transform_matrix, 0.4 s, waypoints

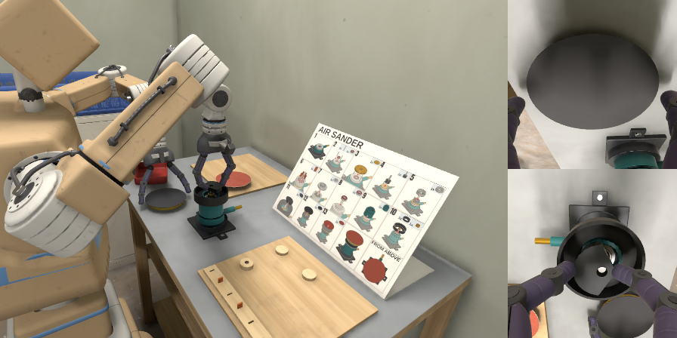R 400 -37 131, 0 0 -100, -100 2 0, 34, tips 0 -24 146, 0 26 146. L 323 141 32, 0 -34 -94, 100 -1 0, 126, tips 0 75 146, 0 -74 146. Base. Camera 39 -721 524, 53 74 -41, 83 -56 5
right matrix: -0.019 -1.000 -0.002 0.400 -1.000 0.019 0.000 -0.037 0.000 0.002 -1.000 0.131; gripper: 0.034; thumb: 0.000 -0.024 0.146; index: 0.000 0.026 0.146
left matrix: 0.012 1.000 -0.003 0.323 0.941 -0.012 -0.339 0.141 -0.339 0.001 -0.941 0.032; gripper: 0.126; thumb: 0.000 0.075 0.146; index: 0.000 -0.074 0.146
base: 0.000 0.000 0.000

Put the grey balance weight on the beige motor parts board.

right matrix: -0.019 -1.000 -0.002 0.416 -1.000 0.019 -0.001 -0.073 0.001 0.002 -1.000 0.154; gripper: 0.019; thumb: 0.000 -0.009 0.141; index: 0.000 0.003 0.138
left matrix: 0.012 1.000 -0.003 0.324 0.941 -0.012 -0.339 0.138 -0.339 0.001 -0.941 0.066; gripper: 0.112; thumb: 0.000 0.062 0.146; index: 0.000 -0.061 0.146
